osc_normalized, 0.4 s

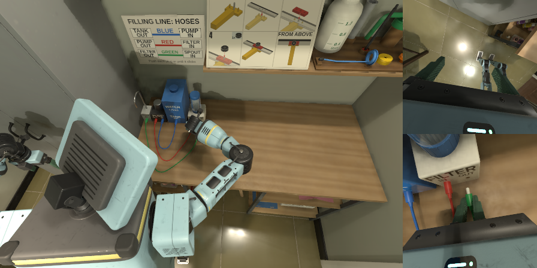R 607 -322 38, 46 -6 -89, -16 -99 -1, 14. L 327 371 237, 0 0 -100, 0 -100 0, 110. Base. Camera -55 -367 1030, 53 2 -85, -5 -100 -6

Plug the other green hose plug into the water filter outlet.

[0.093, -0.047, 0.002, 0.000, 0.000, 0.000, 0.99, 0.000, 0.000, 0.000, 0.000, 0.000, 0.000, -1.00, 0.000, 0.000, 0.000]
